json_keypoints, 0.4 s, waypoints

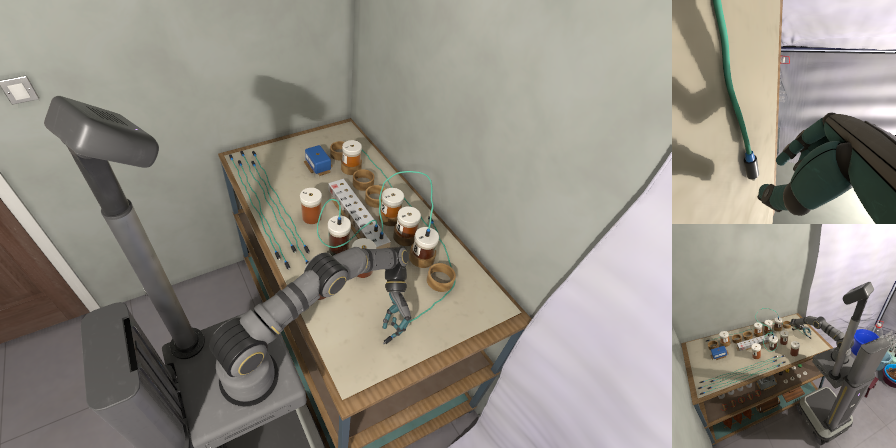R 484 -2 50, -66 -22 -72, 26 -96 7, 14, tips 12 21 104, 12 59 106, 5 36 62. Base. Camera 59 -500 1187, 30 61 -73, 90 -43 0
{"arm": {"points": [563.3, 24.9, 135.7, 479.9, 14.7, 48.4, 488.6, -18.4, 50.7], "thumb": [12.5, 20.5, 104.2], "index": [12.5, 58.7, 105.5], "middle": [4.8, 36.2, 62.5]}, "base": [0.0, 0.0, 0.000]}

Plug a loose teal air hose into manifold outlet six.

{"arm": {"points": [563.4, 22.5, 103.5, 479.6, 13.0, 16.4, 488.3, -20.0, 18.3], "thumb": [12.4, 20.7, 104.2], "index": [12.7, 58.9, 105.8], "middle": [4.7, 36.4, 62.8]}, "base": [0.1, 0.0, 0.000]}
